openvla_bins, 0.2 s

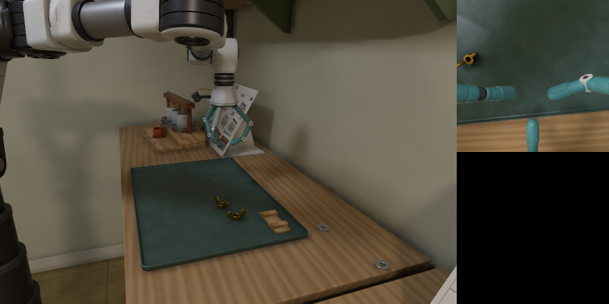R -15 0 953, -2 95 32, 30 -31 90, 40, tips 0 -27 168, 23 13 168, -23 13 168. Base. Camera 426, 1 -95 -32

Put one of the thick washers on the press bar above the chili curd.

155 145 108 128 128 128 59 128 128 128 128 128 128 128 128 128 128 128 128
